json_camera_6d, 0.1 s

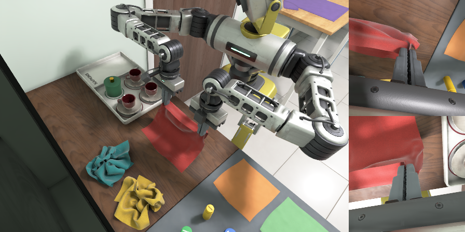R -32 -57 856, -10 68 73, -68 -58 45, 2. L 92 51 773, -10 68 73, 68 59 -45, 2. Base. Camera 750, 5 -65 -76
{"right": {"position": [-0.032, -0.057, 0.856], "rotation": [-0.731, 0.444, -0.518, -0.675, -0.582, 0.454], "gripper": 0.002}, "left": {"position": [0.092, 0.051, 0.773], "rotation": [0.729, -0.445, 0.519, 0.676, 0.585, -0.448], "gripper": 0.002}, "base": [0.000, 0.000, 0.000]}

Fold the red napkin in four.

{"right": {"position": [-0.012, -0.067, 0.873], "rotation": [-0.735, 0.480, -0.479, -0.675, -0.582, 0.453], "gripper": 0.000}, "left": {"position": [0.112, 0.041, 0.789], "rotation": [0.734, -0.481, 0.479, 0.676, 0.580, -0.454], "gripper": 0.004}, "base": [0.000, 0.000, 0.000]}
